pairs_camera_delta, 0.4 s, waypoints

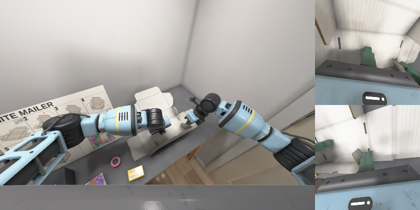R 175 115 620, -28 60 75, 83 -24 51, 0. L 28 143 619, 19 41 89, 89 -46 2, 0. Base. Head 0 47. Camera 567, 0 -68 -73

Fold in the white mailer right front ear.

R: position x=-18 y=+24 z=-16 rotation rx=-5.1 ry=+2.1 rz=-2.0 | L: position x=+0 y=+8 z=+5 rotation rx=-0.7 ry=-0.1 rz=+0.2 | base forward=+0 left=+0 turn_left=+0.0
